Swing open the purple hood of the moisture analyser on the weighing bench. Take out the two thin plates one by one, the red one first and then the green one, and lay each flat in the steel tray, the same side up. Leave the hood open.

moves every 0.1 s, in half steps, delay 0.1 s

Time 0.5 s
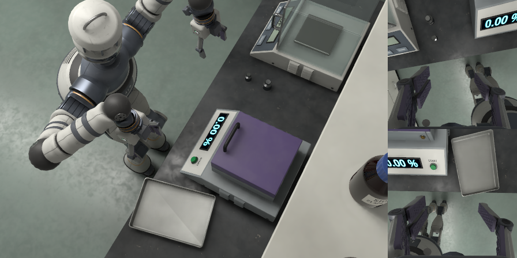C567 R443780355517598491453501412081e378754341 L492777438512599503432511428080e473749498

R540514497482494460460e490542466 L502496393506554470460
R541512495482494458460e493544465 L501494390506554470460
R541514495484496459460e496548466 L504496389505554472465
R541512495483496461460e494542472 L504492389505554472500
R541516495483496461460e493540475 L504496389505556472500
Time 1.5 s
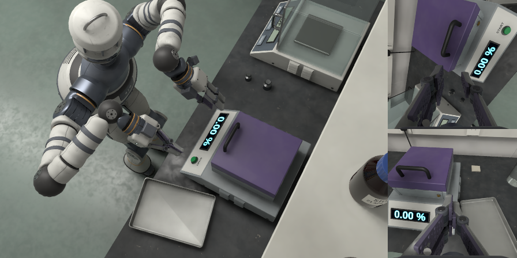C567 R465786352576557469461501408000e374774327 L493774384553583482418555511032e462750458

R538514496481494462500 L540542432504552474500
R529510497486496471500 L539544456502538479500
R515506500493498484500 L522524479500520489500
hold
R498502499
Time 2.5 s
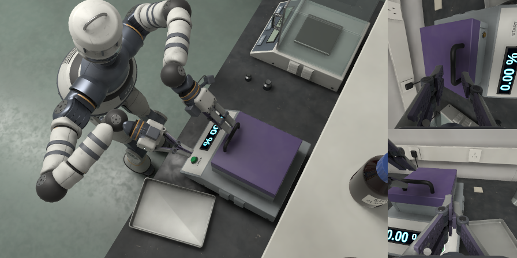C567 R471789352588534466464500407000e373780325 L500782371558574467435567537032e466754456

L533540481e517528483
L531538482e517528483
L518524488
hold
L500500500
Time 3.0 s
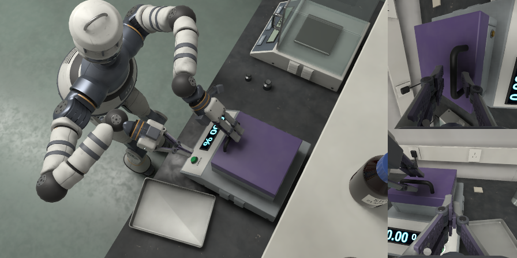C567 R471789352588534466464500407000e373780325 L507790368558575467435567537032e470759453

L500500500500500500468
L502500501
hold
hold
hold
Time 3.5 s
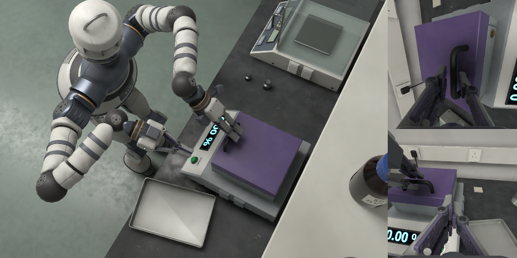C567 R471789352588534466464500407000e374780325 L506790368558575467435566537012e470759453

hold
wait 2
R506500500 L503484497497498497500
R513502501 L508468497493498491500
R528504500 L515444491490498483500
R542508498 L522428487486498477500
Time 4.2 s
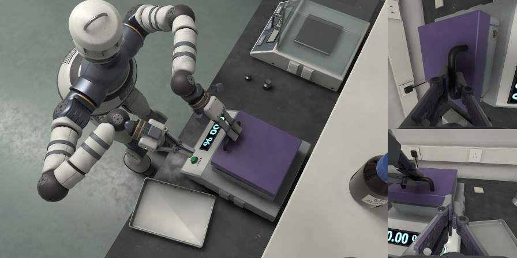C567 R473789352588534466464500407000e375780325 L507787367560572465438569536011e469759453

R559510498 L533418483484498474500
R569512500 L537420478483498474500
R574512499 L536434480486498477500e488500487
R574510499 L531448482486498481500e494502489
R564496498 L520470489490496487500e497502492
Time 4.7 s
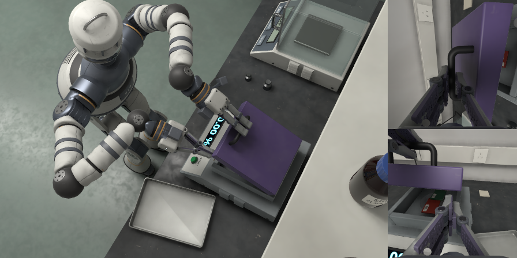C567 R487791352587534466464500407000e386779327 L513770364571557459451582529011e465756452

R550482499e536496512 L509486495494496493515
R527482498
hold
R500500500 L500498500
hold
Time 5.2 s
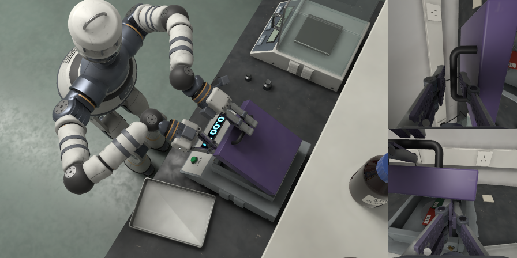C567 R497789351587534466464500407000e394778330 L516766362575552458455586526026e464756451

R502498501
L495496502
L467476519
R503492499 L437456539500500500540
R514466493 L422450559500500500540e486452561
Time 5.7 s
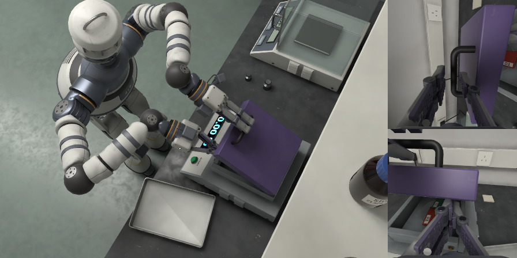C567 R498789351588534466464500407000e394778329 L512763365575551458455586525027e464754452

R528436485 L428460572501500503540e505468567
R545420475500500500500 L447478589501500503540e532488575
R557416467 L465496602501500503540e553506584
R567422462 L477506611502500501540e559520584
R573432458 L483508612502498501540e545518585
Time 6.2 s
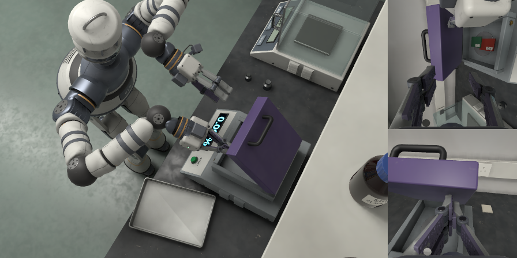C567 R505775347587535467464500407000e399773334 L497757383575551457456586525061e468748471

R576446455 L483510612503498503540e529512589
R580456452 L482508614503498503540e516508595
R576470455 L481510615503498503534e511512597
R568482460 L483510607e505514588
R551492469 L488508566
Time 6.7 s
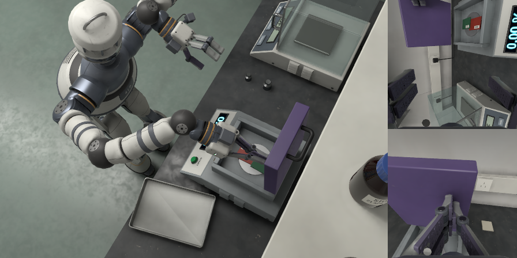C567 R526760335587536467465500406000e414769346 L492759415575550457456586524120e475751495

R535500477 L496504526
R519504486
L501500498502500501500
R503500497
R503500499
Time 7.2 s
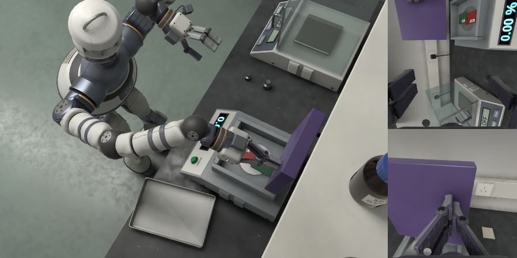C567 R532760332588534466464500407000e421770353 L491759421575551458455586525120e475753502

hold
hold
R468514521509502510500
R435528543518504520540
R431546554522506526540e464488472
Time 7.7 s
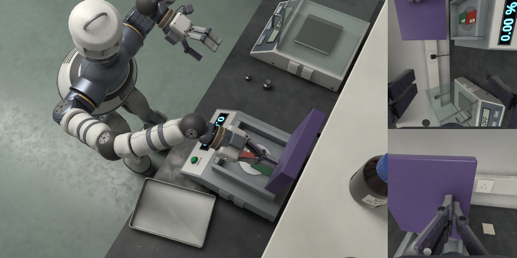C567 R528761334586539467463502407000e420769352 L491759421575552458455586525120e475753502

R446564558523506529540e486502486 L499500502
R466582562523504529540
R473586562523504529540
R475588561523506529540
R476588564523506529526
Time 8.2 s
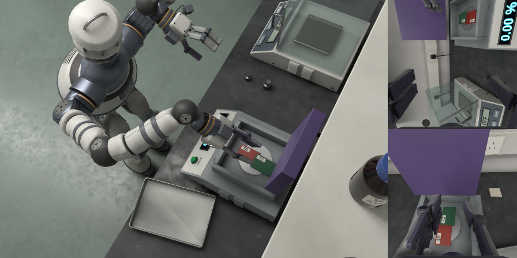C567 R517779349573563473457511410044e415769347 L491759421575551458455586525120e476753502

R478590565521504528500
R478582560520504525500e521520506
R484552539514502519500
R494520515
hold
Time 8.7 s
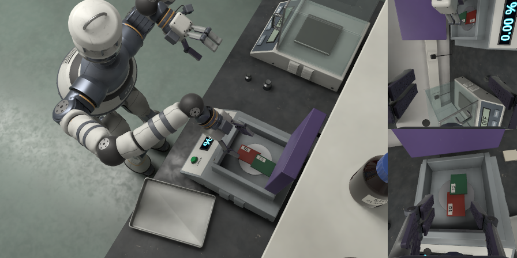C567 R512797362559579481452515414066e419772349 L491759421575551458455586525120e475753502

hold
hold
R509530495499500497500
R518558488498500495500
R521570485500500496500
R520558487500500496500e503532486
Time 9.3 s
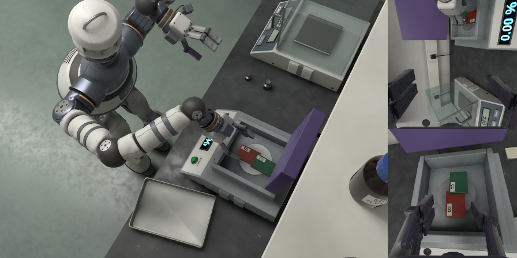C567 R513801361559578481452515414066e419775347 L491759421575551458455586525120e476753502

R515542491e506530491
R509532493
R505514498
hold
hold
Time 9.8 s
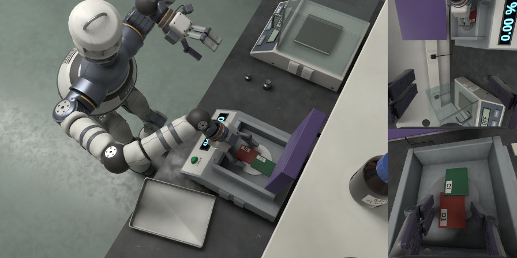C567 R517813359561577480452516414066e421781345 L491759421575551458455586525120e475753502

R502502501500500500460
R502502501500500500460
R500502500502500501460
R500502500
hold
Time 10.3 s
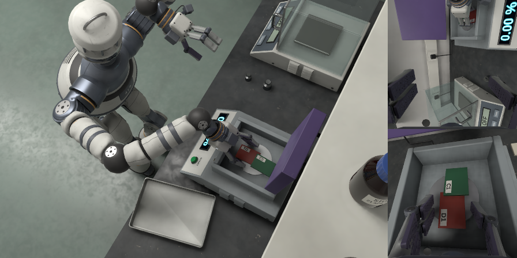C567 R517813359561577480452516414064e421781346 L491759421575551458455586525120e476753502

R502502501500500500460
R502504501498500499490
R502504501500500500490
R502504501500500500490
hold
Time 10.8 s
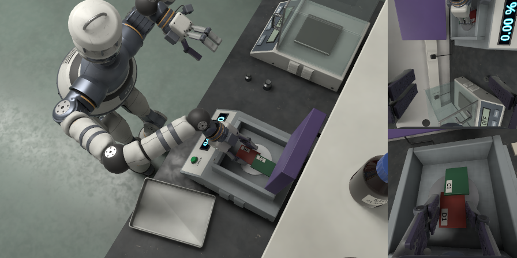C567 R517813359561577481452516414048e421781345 L491759421575551458455586525120e476753502

hold
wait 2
R503496499507500514500
R503488497515502528500
R503480497519502533500
R499480502516500530500
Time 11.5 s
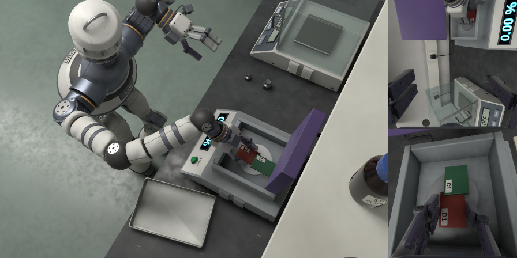C567 R518812358556581483451516414048e424780350 L491759421575551458455586525120e476753502

R483486510510500519500
R471486518502500505500
R468460515495500491500
R470432505492500484500e458472466
R455430488490496481500e446480448
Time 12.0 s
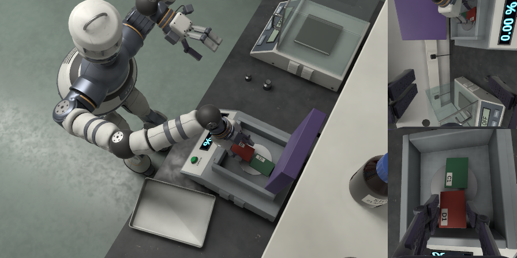C567 R513806361543590490449515416048e426775354 L491759421575551458455586525120e476753502

R434448467490494481500e422490426
R415472449493492484500
R405490440496490490500
R404502440497488492500 L500500500
R401506436497488492500e392532435
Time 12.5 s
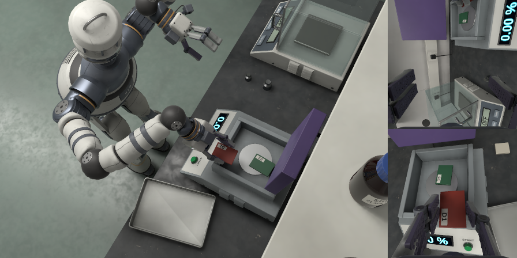C567 R496795353557581486456516412048e405773337 L491759421575551458455586525120e476753502

R402514439497490492500e392540446
R404522440498490495500e392546457
R404534444498492499500e394546468
R406544445499492502500e395552477
R407550447499494502500
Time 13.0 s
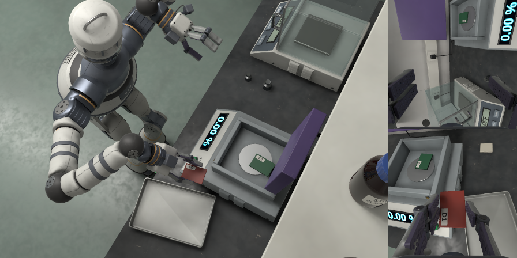C567 R472799338564576489465516408048e377784324 L491759421574552458455586525120e476753502

R409554448501494503500
R410558451501494503500
R415562453501494503500
R433572458501494503500
R453582466
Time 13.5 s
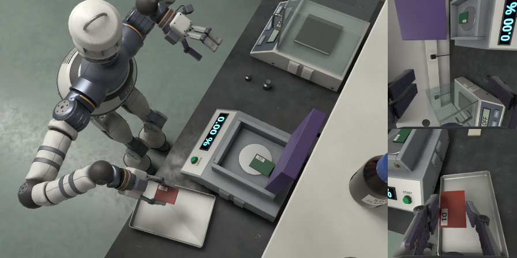C567 R449812325564576493471516406048e350797324 L491759421575551458455586525120e476753502

R481590477
R502584490500500500500
R508556497
hold
hold
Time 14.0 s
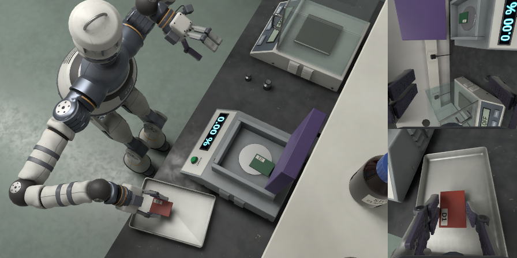C567 R444832320564577495473516405048e341803327 L491759421575552458455586525119e476753502

hold
R500500500
R500510500
R500530500
R500538500
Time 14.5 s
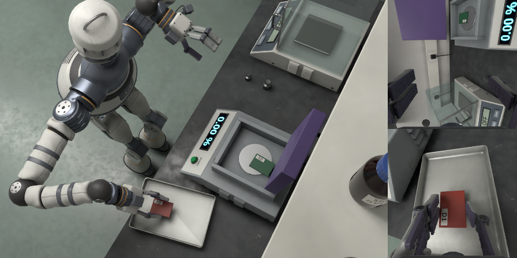C567 R444834320564577495473516405048e341803327 L491759421575551458455586525120e476753502

R500532500
R499522502500500500515
hold
hold
hold
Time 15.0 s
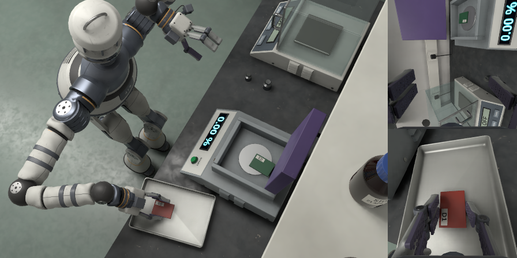C567 R444839320564577494473516405048e340804327 L491759421575551458455586525120e475753502

hold
hold
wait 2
R493458501
R488414502
R495390507
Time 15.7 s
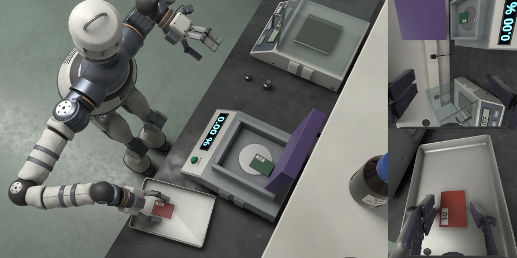C567 R443837320564577495472516405063e340803327 L491759421575552458455586525120e476753502

R511394515500500500503
R539406522499506502500
R562416529501510503500
R580432532500512504500e606452478
R587444535501514503500e610450490
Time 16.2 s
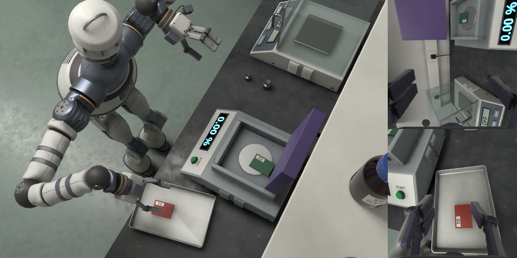C567 R447814324563577493470516406066e352795324 L491759421575551458455586525120e475753502

R591450537501514503500e610452499
R593450537499512502500e608448511
R594456540499512502500
R596462541500512500500
R598474541500510500500
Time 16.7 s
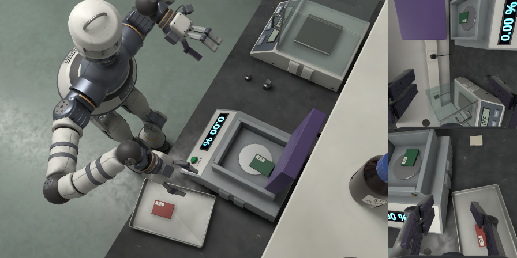C567 R472799334558580486458515411066e380782324 L491759421575551458455586525120e475753502

R599486542500510500500
R601496545500508500500e596478550
R602500547498508499500e596490556
R600504547498508499500
R600504547500508500500
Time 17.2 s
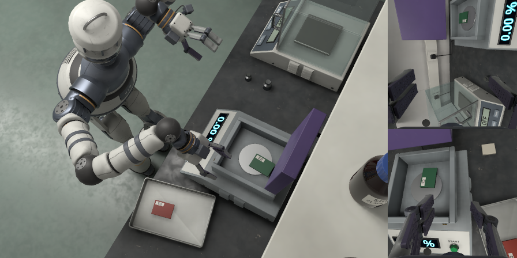C567 R497796345555582482450515415066e406775337 L491759421575552458455586525120e476753502

R601504545500508500500
R597504543498508499500
R562504527
R524500510
R503498497500500496500
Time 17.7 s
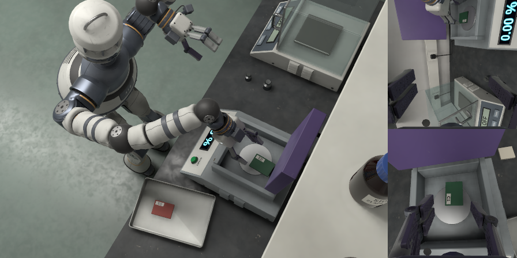C567 R520797356551583479444514418066e427773359 L491759421575552458455586525119e475753502

hold
hold
hold
hold
R499500497
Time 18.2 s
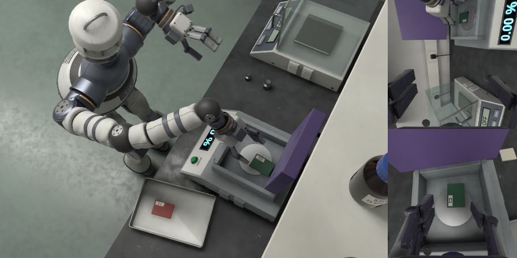C567 R520797356553582479445514418066e427773359 L491759421575551458455586525120e476753502

R499500497
hold
hold
hold
R515528489
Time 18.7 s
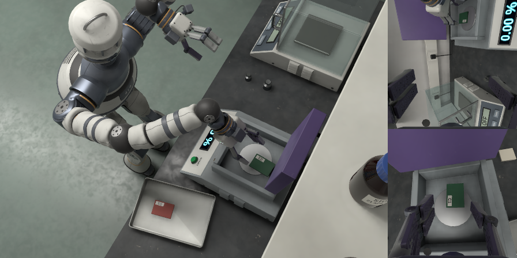C567 R520797356553582479445514418066e427773358 L491759421575551458455586525120e476753502

R530554480
R538566476500498500500
R532558480
R522546487e516532504
R514534493
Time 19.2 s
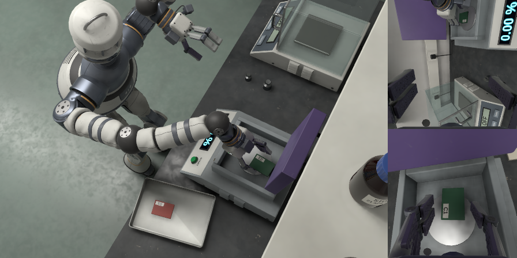C567 R527809351553582479445514418066e431779360 L491759421575551458455586525120e476753502

R508518497
hold
hold
R501500498500500500460
R500500500500500500460
R500500500500500500460
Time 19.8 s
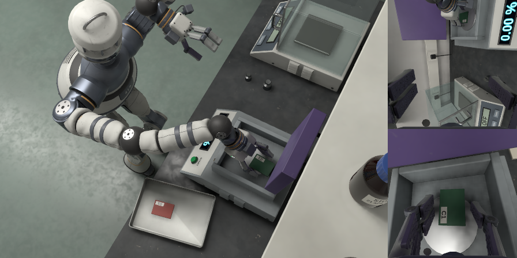C567 R528813350553582479445514418066e432782360 L491759421575551458455586525120e475753502

hold
R500500500500500500460
R500500500500500500490
R500500500500500500490
R500500500500500500490
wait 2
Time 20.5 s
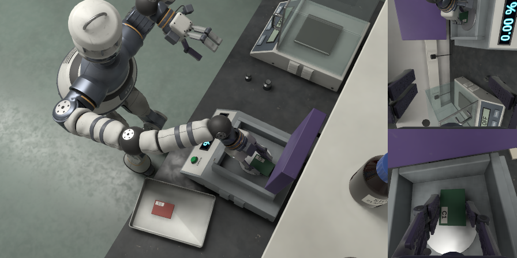C567 R528813350553582479445515418048e432782360 L491759421575551458455586525120e475753502

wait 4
R501500503
hold
hold
hold
R488466508
R475432514
